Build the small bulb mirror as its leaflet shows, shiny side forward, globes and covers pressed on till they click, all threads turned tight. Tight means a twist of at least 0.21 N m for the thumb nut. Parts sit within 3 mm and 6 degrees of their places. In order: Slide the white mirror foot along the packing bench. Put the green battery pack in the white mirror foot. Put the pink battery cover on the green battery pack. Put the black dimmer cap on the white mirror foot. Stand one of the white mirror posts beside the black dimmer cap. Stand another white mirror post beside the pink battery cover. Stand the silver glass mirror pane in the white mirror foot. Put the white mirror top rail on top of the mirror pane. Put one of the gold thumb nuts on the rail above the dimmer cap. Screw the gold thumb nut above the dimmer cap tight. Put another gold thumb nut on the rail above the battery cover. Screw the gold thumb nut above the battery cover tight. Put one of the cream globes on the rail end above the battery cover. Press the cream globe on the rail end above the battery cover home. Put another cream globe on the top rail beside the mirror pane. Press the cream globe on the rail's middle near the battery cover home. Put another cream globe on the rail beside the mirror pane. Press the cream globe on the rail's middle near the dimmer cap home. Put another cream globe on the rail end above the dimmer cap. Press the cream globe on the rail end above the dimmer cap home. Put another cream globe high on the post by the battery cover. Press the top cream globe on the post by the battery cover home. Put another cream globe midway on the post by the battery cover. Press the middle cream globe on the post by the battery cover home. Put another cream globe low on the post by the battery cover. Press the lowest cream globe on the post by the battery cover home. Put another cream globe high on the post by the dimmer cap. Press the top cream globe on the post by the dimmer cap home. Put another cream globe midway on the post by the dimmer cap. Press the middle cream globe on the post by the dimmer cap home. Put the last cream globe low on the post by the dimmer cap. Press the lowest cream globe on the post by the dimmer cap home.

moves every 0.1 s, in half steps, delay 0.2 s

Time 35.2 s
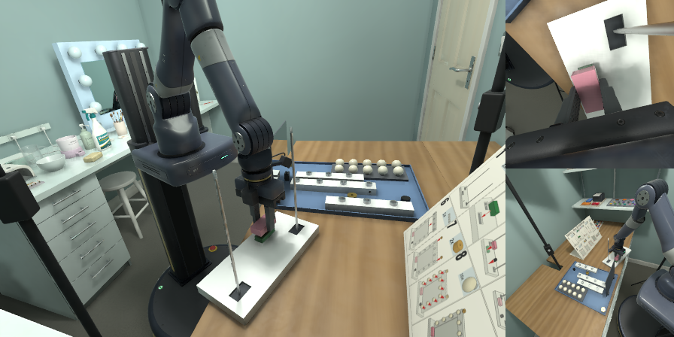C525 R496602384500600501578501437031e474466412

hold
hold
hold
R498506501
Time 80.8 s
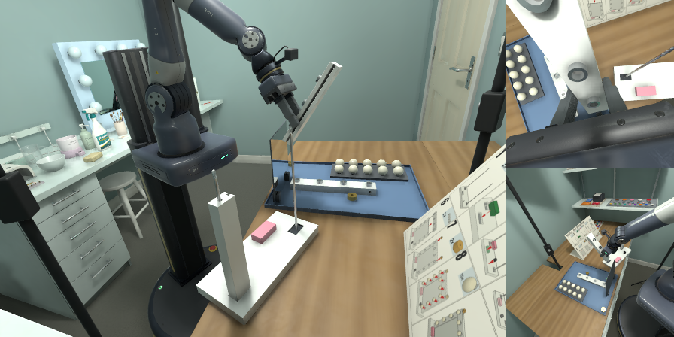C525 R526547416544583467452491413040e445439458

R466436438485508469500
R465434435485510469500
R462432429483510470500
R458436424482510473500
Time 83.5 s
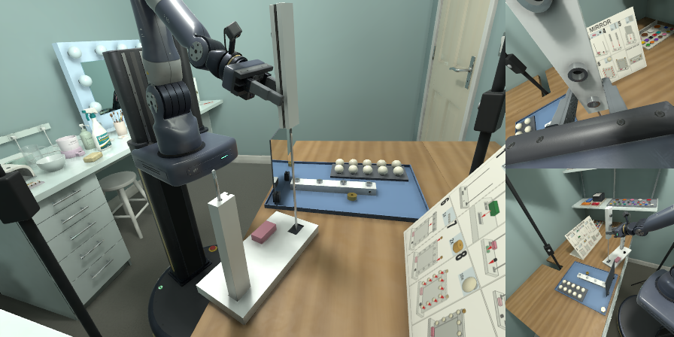C525 R517526386571542443437500422040e436438460

R497510499
hold
hold
hold
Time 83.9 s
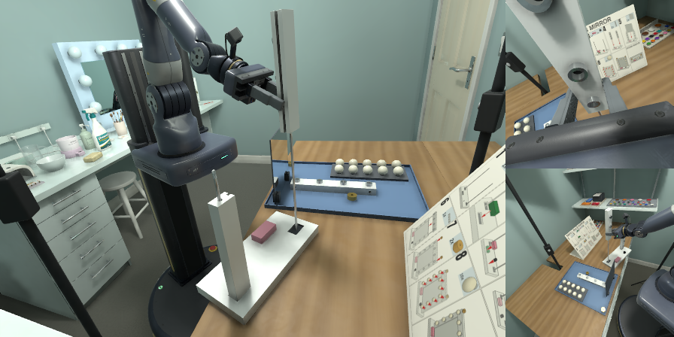C525 R517528386571542443437500422040e438438458

R500522500
R500546500
R500556500
R498554501
R500554500
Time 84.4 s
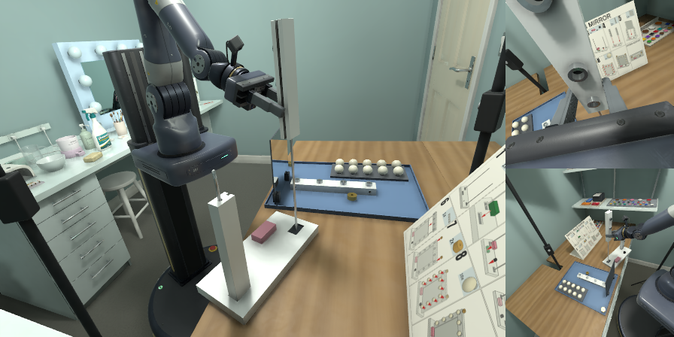C525 R517533386571542443437500422040e442439454

R499554498
R497554499
R499552498
R500552500
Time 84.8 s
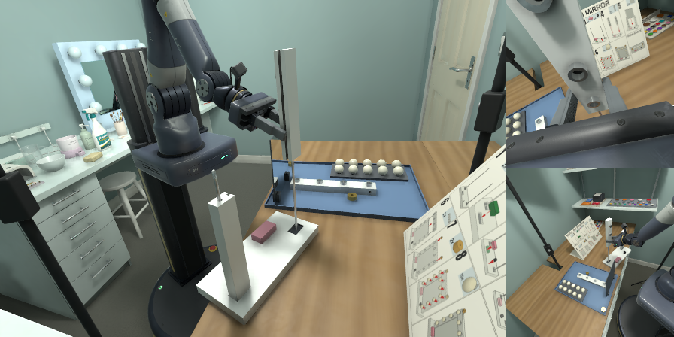C525 R517545386571542443437500422040e453442443

R500552500
R500554500
R500554500
R500552500
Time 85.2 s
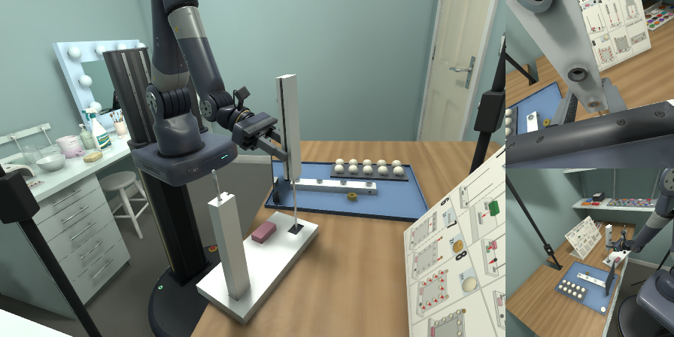C525 R517557386571542443437500422040e463449431

R499552498
R499554498
R499554498
R500552500
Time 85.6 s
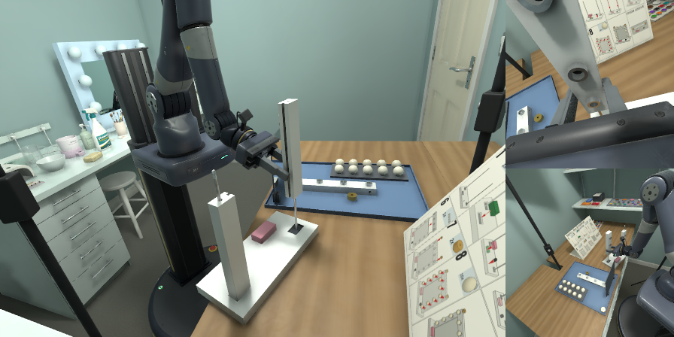C525 R517569386571542443437500422040e474460421

R500552500
R500552500
R499552498
R499542498
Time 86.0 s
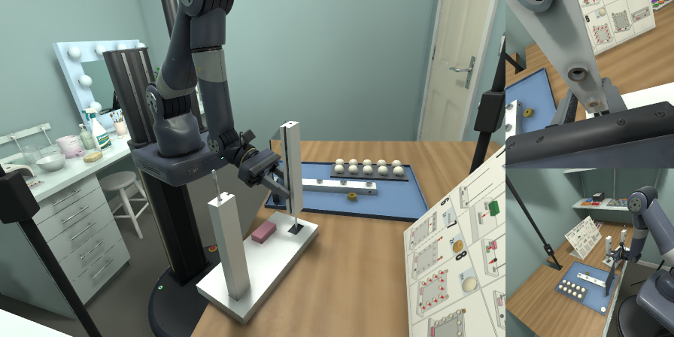C525 R517581386571542443437500422040e482472412

R500532500
R500518500
R500508500
hold
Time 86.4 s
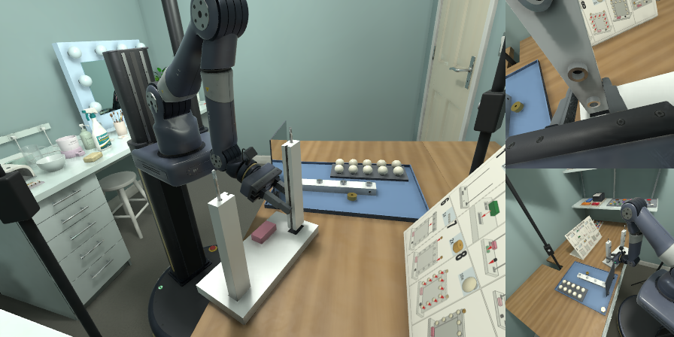C525 R517591386571542443437500422040e487483407

hold
hold
R498502501
R498504501
R498506501500498500500
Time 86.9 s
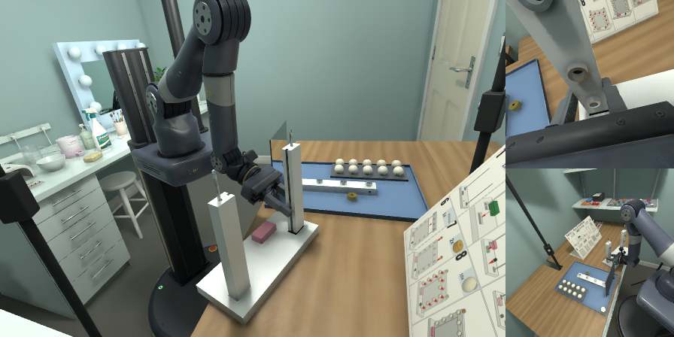C525 R517592386571542443437500422040e488485406

R498504501
R497504499
R498504501
hold
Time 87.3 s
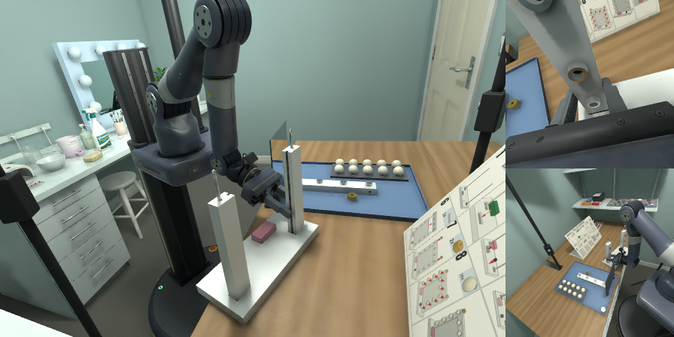C525 R517593386571542444438500421040e488486405

hold
R496500502
R494496502503500503500
hold
R497498503
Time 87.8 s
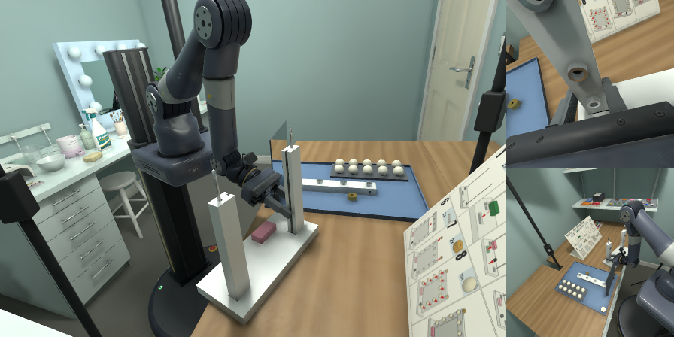C525 R517593386571542444438500421040e488486405

R497502503
R498502501
R500502500
R501502497
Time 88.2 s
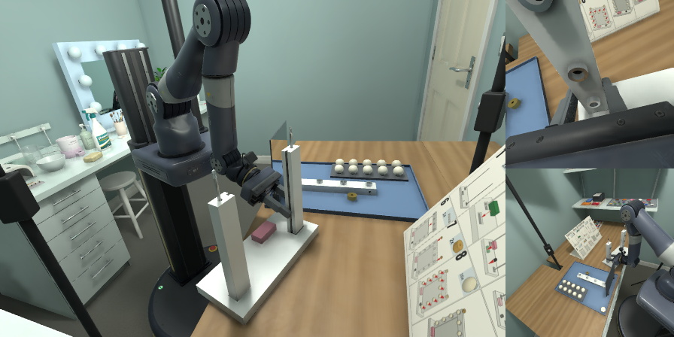C525 R517593386571543444438500421040e488486406

R503502497
hold
R502502499
R500502500
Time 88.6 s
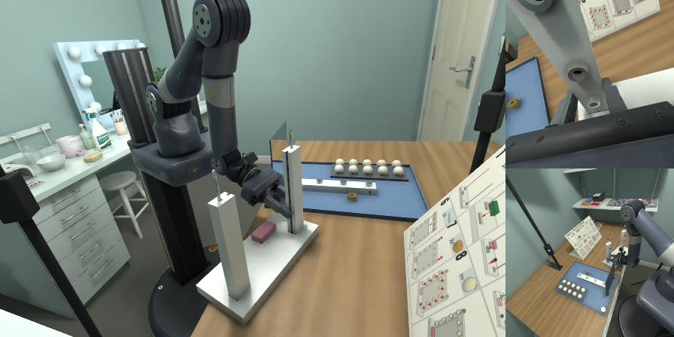C525 R517594386571543444438500421040e488486405

hold
hold
hold
R498502501
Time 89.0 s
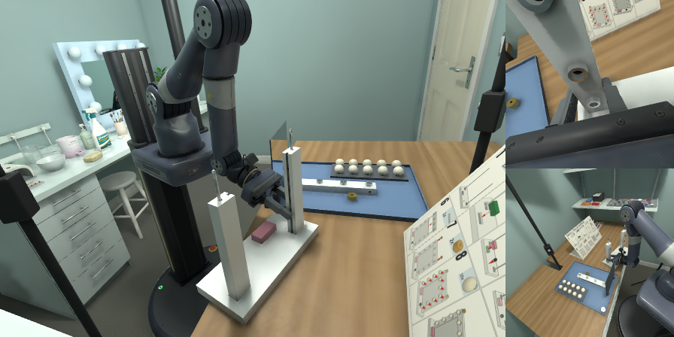C525 R517594386571543444438500421040e488486405

R498506501
hold
R498502501500500500510
R498502501500500500507
hold
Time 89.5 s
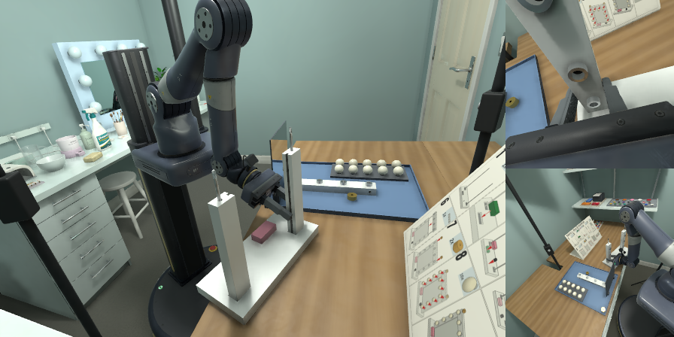C525 R517595386571543444438500421040e488487405

hold
hold
hold
R495496504
R472484522
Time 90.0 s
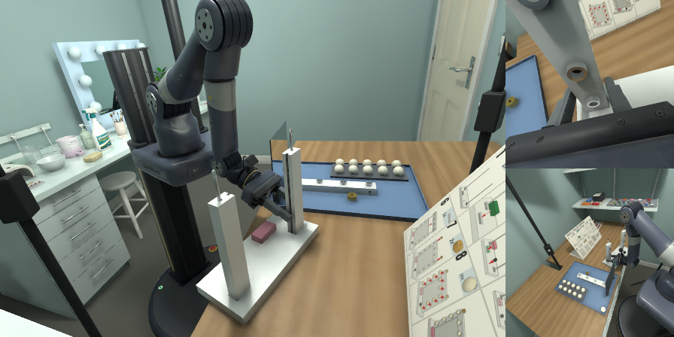C525 R517595386571543444438500421047e488487405

R449470538501500502500
R446468531502498514500
R453470517501494528500
R460466512500490532500
